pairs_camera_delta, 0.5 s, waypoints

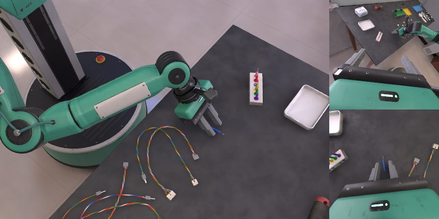R 129 44 929, 53 67 52, -55 74 -39, 26. L 245 -428 902, -6 99 15, -98 -3 -18, 110. Camera 853, -6 -50 -87

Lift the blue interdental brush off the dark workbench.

R: position x=+1 y=+3 z=+5 rotation rx=-0.1 ry=+0.1 rz=-0.1 grip=-17 | L: position x=+0 y=+0 z=+0 rotation rx=+0.0 ry=+0.1 rz=+0.0
